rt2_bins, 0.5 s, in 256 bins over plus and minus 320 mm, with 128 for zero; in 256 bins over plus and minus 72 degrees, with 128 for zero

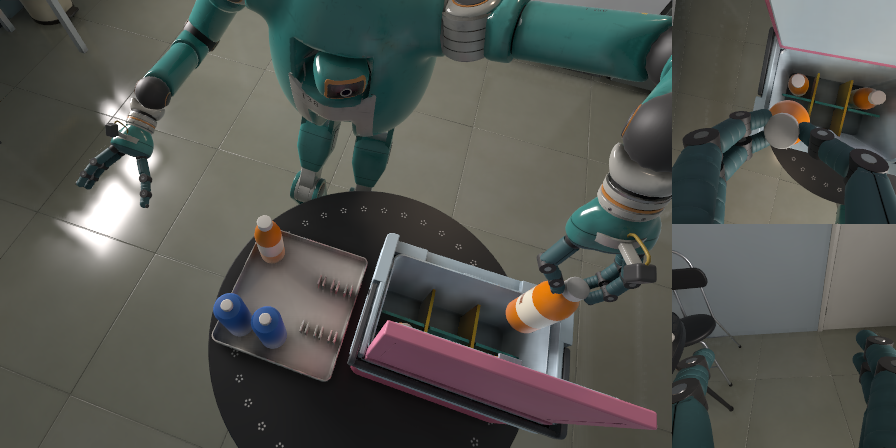R 466 -387 870, 94 -1 -35, -1 -100 -1, 126, tips 0 -75 146, 12 74 147, -12 74 147. L 496 458 1125, 28 18 -94, 15 -98 -14, 21, tips 0 20 145, 12 -19 147, -12 -19 147. Base. Camera 754 188 1619, -44 -11 -89, -31 95 3

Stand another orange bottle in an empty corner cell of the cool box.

0 128 128 128 128 128 128 0 128 128 128 128 128 128 128 128 128 128 128 112 128 128 128 242 128 128 128 128 128 128 128 128 128 128 128 128
